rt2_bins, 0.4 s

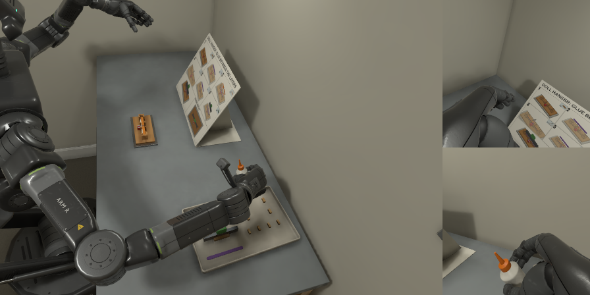R 580 -435 117, 22 68 -70, 97 -13 18, 31, tips 15 23 124, 24 68 125, 6 69 125, -10 42 56, -22 41 51. L 541 227 330, 46 -64 -61, -78 -63 7, 96, tips 15 12 123, 21 -106 124, 4 -106 125, -13 -107 122, -28 -104 102. Base. Camera 150 -847 818, 44 55 -71, 84 -54 9

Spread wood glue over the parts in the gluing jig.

0 110 180 136 60 108 189 212 128 128 128 128 128 128 128 128 128 128 128 128 128 128 128 128 128 128 128 128 128 0 128 128 128 128 128 128 128 128 128 128 128 128 128 128 128 128 128 128
